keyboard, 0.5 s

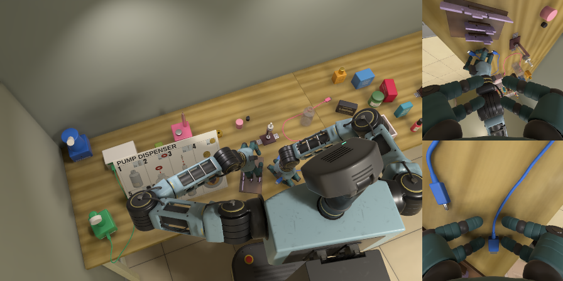R 258 1478 588, 3 100 3, 72 0 -69, 25, tips 19 -21 109, 19 20 109, -19 21 109, -19 -20 109. L 135 1270 576, 54 76 35, -15 -32 93, 24, tips 19 20 109, 19 -20 109, -19 -20 109, -19 20 109. Base. Camera 1472, -3 89 46, 100 3 0

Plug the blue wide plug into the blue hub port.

R> x18 thumb 0 10 0 index 0 -9 0 middle 0 -9 0 ring 0 9 0
